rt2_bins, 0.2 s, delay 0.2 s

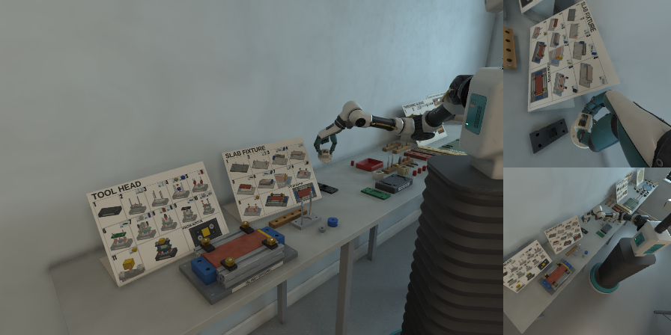R 453 -457 197, 0 -16 -99, 100 -5 1, 28, tips 15 26 124, 23 69 125, 6 69 125, -10 43 56, -22 42 51. Base. Camera 589 1013 664, 14 -93 -35, -99 -13 -4

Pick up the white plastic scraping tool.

0 127 137 136 116 128 138 220 128 128 128 128 128 128 128 128 128 128 128 128 128 128 128 128 128 128
